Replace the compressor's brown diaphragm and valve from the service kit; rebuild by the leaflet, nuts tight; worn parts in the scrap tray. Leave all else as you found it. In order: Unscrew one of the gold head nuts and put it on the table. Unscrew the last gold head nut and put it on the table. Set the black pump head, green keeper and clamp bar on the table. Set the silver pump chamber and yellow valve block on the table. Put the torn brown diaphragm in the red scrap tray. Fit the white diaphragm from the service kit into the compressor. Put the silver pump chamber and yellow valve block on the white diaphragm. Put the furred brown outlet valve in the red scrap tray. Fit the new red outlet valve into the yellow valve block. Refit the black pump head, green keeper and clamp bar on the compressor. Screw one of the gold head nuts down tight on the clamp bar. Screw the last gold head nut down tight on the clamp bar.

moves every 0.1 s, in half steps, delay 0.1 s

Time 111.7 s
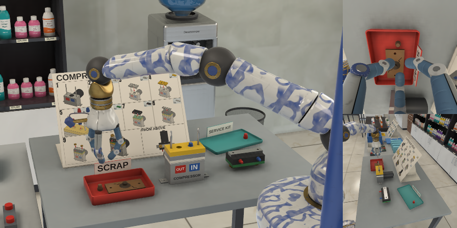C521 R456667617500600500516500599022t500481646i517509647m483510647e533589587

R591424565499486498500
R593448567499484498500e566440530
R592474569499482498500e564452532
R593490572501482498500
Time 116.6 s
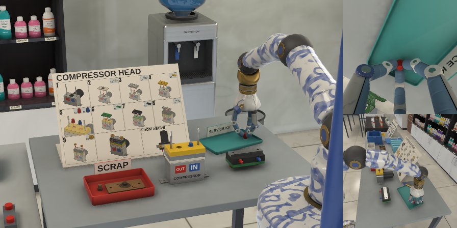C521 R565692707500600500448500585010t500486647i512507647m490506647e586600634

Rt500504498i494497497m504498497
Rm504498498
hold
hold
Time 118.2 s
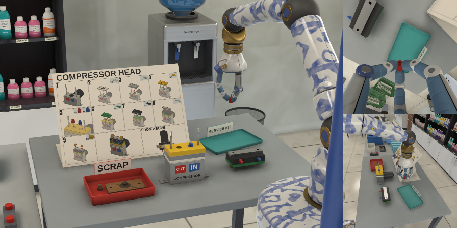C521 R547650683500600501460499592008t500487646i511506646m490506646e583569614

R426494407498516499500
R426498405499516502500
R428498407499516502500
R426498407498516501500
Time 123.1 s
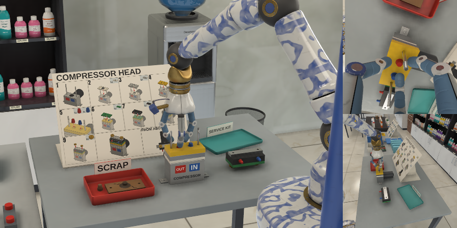C521 R506663631500600500489500599024t500478646i518510646m484509646e566559590

R500446500t500500501i502501501
R499468502m495503502
R500486500i502501501
hold
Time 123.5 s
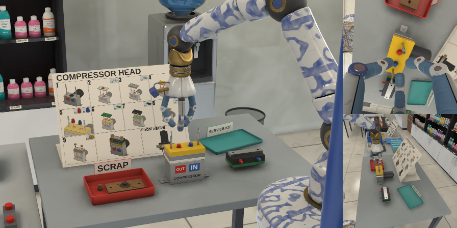C521 R506653631500600500489500599025t500479647i517510646m483510646e567558588

hold
hold
R514492508t500494500i505503500m495503500
R533484516500496500500t500489500i510506500m490506500
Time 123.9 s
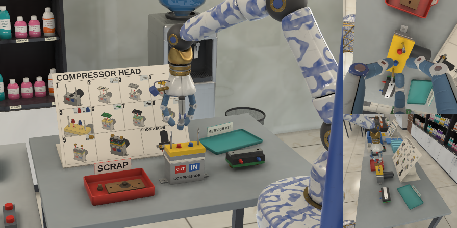C521 R506653631500600500489500599026t500479647i518510647m482510646e568558588

R562486531500494500500t500484500i514508500m486508500
R587494545500492500500t500482500i516509500m484509500
R601498553500490500500t500482500i516510500m483509500
R607502555501488498500t500482500i517510500m483510500
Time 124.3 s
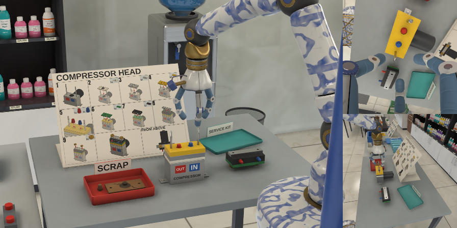C521 R520651639499600500484500599061t500461647i533519647m467519647e574555588

R609512556499488498500t500485500i514508500m486508500
R607524555499488498500e539498522
R605552554501488498500
R599578553501490498500
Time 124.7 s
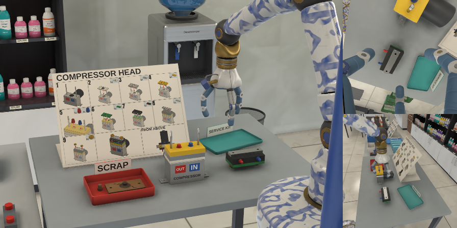C521 R543654650500600500476500597096t500444647i548528647m452528647e583553590

R576594539500492500500
R551594526
R525572514502498499500
R507546504
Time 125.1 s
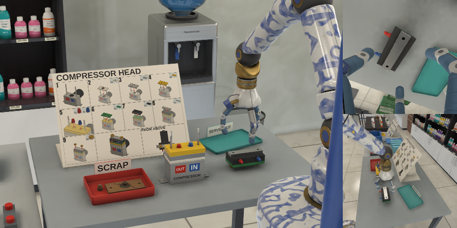C521 R557673658500600499471500596097t500443647i549528647m451528647e586558601

R500522500
R501506498500500500500
R500500500
hold
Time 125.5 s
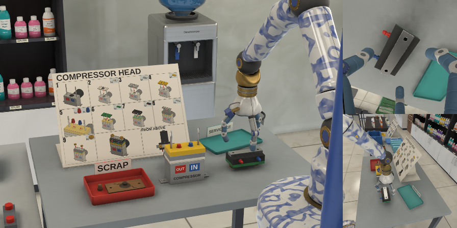C521 R558677658500600500471500596097t500443647i549528647m451528647e585560604

R500502500
R500514500
R498532499
R498552499
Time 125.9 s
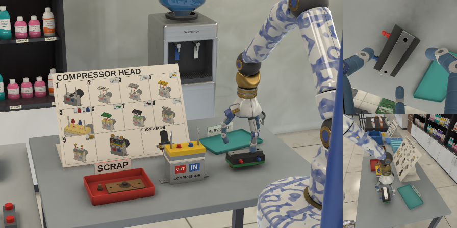C521 R557679658500600500471500596097t500443647i549528647m451528647e585561604

R500564500
R500556500
R500538500
R501518498
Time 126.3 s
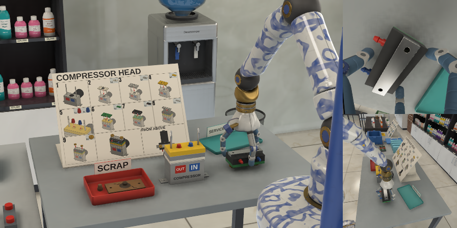C521 R557692658500600500471500596097t500443647i549528647m451528647e581567611

hold
hold
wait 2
Rt500504500i498499500m503499500
Rt500509500i493496500m508496500
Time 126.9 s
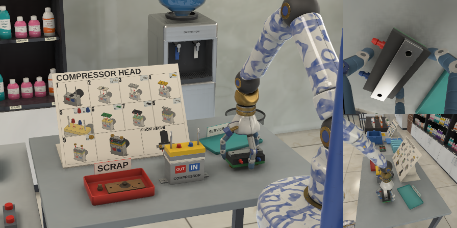C521 R557692658500600500471500596097t500443647i549528647m451528647e581567611

Rt500512500i490494500m511494500
Rt500510500i490494500m510494500
Rt500510500i490494500m510494500
Rt500500499m506496500
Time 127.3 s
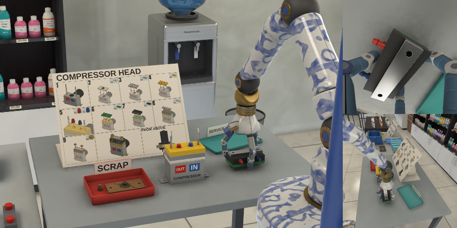C521 R557692658500600500471500596076t500453647i540523647m461523647e581567611

Rt500504499i496497499m504497499
Rt500509498i493494498m508494498
Rt500514498i490493497m511492497
hold
R500496500t500516497i489491497m510490497
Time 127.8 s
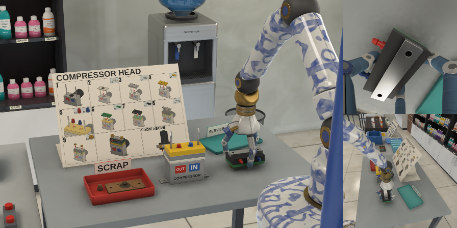C521 R557692658500600500471500596068t500454647i534521646m467521646e581567611

R499484502i492490498
R500466500t500514498m508489498
R500438500i493490498
R498414499
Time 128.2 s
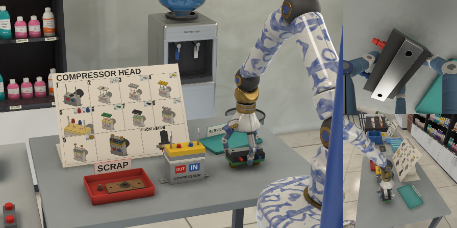C521 R557690658500600500471500596066t500454647i533521646m468521646e582565610

R493400496i494489497m507489497
R482396490
R454396478i495490498m506489497
R429398466
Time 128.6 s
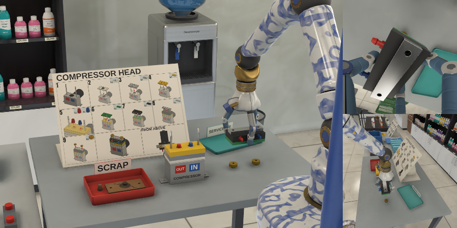C521 R555670657500600501471499596066t500453647i533520646m468520646e585557600

R406406457m505489498
R397420453
R392446451i496490498m504489498
R392472451
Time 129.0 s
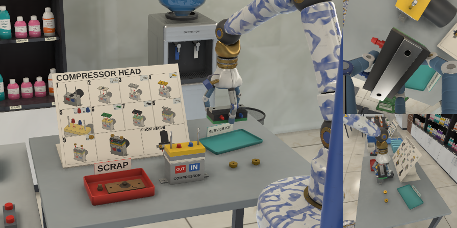C521 R538651649500600500471500596066t500453647i533520646m468520646e582553590

R395490452
R403498454499500502500
R425508465
R451518477
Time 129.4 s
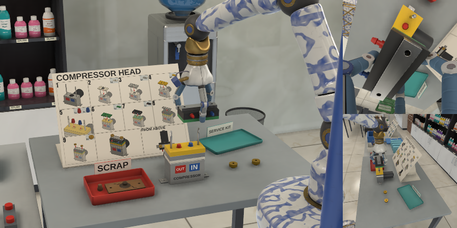C521 R516648639500600500471500596066t500453647i533520646m467520646e574555589

R476526491
R493528496
R500518500
hold
